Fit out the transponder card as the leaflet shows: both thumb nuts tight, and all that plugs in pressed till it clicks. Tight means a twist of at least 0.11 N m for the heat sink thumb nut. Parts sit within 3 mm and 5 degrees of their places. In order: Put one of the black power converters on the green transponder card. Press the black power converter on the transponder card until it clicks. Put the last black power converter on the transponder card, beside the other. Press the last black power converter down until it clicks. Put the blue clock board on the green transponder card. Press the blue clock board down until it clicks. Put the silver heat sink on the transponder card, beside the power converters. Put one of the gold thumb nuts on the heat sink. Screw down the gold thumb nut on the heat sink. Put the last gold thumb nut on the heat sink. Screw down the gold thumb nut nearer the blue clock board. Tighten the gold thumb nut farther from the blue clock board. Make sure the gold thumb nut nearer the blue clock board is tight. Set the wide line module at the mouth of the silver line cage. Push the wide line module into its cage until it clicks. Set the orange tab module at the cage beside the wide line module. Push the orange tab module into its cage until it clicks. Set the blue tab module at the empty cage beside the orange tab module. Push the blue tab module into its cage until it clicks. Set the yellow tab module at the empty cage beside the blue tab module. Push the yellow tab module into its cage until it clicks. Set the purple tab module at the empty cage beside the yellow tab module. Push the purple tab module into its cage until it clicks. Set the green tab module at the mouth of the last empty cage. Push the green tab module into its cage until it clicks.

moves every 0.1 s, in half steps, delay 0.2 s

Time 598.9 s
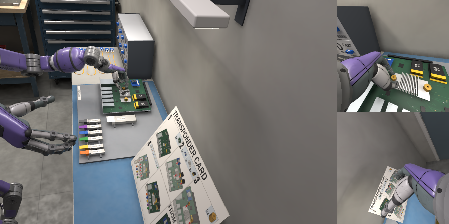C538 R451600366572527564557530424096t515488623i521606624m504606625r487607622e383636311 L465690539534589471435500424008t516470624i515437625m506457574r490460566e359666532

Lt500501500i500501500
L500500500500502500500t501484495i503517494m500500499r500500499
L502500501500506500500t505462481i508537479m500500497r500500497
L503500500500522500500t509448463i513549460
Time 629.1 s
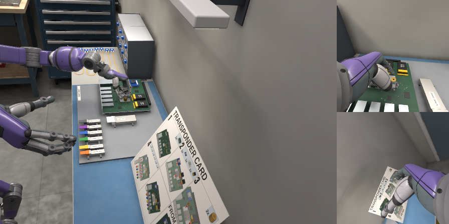C538 R451600366572527564557530424096t515488623i521606624m504606625r487607622e383636311 L470688518534580450417500444013t515473624i515434625m507456575r490460566e358659537

hold
hold
hold
hold
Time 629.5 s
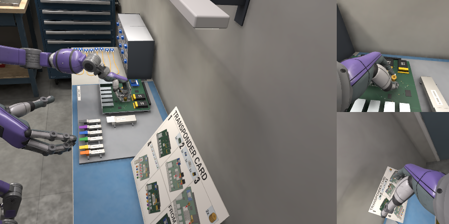C538 R451600366572527564557530424096t515488623i521606624m504606625r487607622e383636311 L470690518534580450417500444013t515473624i515434625m507456575r490460566e358660537

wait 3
L499500502
hold
hold
L502500501t500498500i500501500
L502500504500502500500t500494500i500505500
hold
L500500500500504500500t500495500i500505500
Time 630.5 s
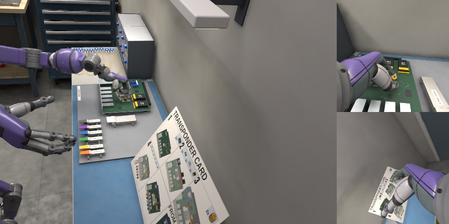C538 R451600366572527564557530424096t515488623i521606624m504606625r487607622e383636311 L470690518534580450417500444011t515472624i515435625m507456575r490460566e358660537

L500500500t501496499i501504499m500500499
L500500500500506500500t501487496i502513496m500500497r500500498
L502500501500516500500t503476490i504523490r500500497
L503500502500528500500t503472487i505528486m500500497r500500497
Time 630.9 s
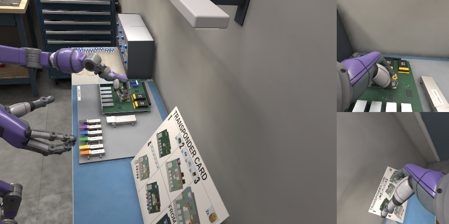C538 R451600366572527564557530424096t515488623i521606624m504606625r487607622e383636311 L470690519532580449415500447004t515467624i516440625m507456574r490460566e358659537

L505500503500538500500m500500497r500500497
L505500503500544500500t503472488i505527487m500500497r500500497
L506498502500546500500t502471487m500500497r500500497
L506498499500546500500m500500497r500500497
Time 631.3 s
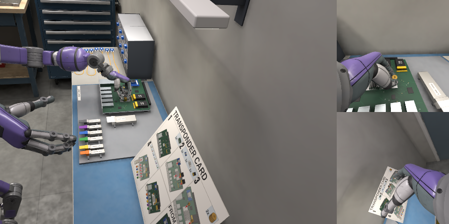C538 R451600366572527564557530424096t515488623i521606624m504606625r487607622e383636311 L470690519519580443405500467001t517465624i517442624m507456570r490460562e364657535

L506498499501544498500
L504498498501542498500t499472487i504525488m500500497r500499497
L502496497500528500500
Lt498473488i504524489m500500497
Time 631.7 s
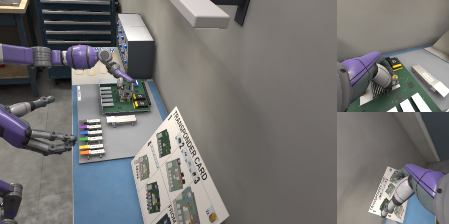C538 R451600367572527564557530424096t515488623i521606624m504606625r487607622e383636311 L470690519500580440400500500002t519466624i516442624m507456567r490460559e377652528

Lr500499499
L498498499
Li504524489m500499499r500499499
Lt498474489i504523490r500499499
